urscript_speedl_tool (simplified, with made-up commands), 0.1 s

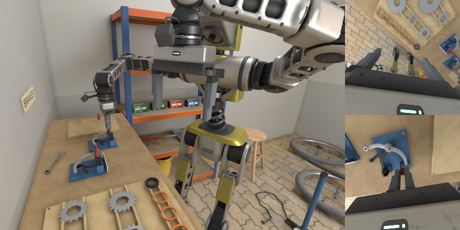R -280 346 782, 2 100 -1, -46 2 89, 12. L 20 116 367, 0 100 0, -81 0 59, 110. Base. Camera 1283, 1 34 94, 100 -4 0

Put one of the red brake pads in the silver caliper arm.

right: speedl(in_tool([-0.012, 0.005, -0.002, -0.04, -0.03, 0.01]), a=5)
right: rq_move(192)
left: speedl(in_tool([0.000, 0.000, 0.000, 0.00, 0.00, 0.00]), a=5)
left: rq_move(0)
set_base([0.000, 0.000, 0.00])
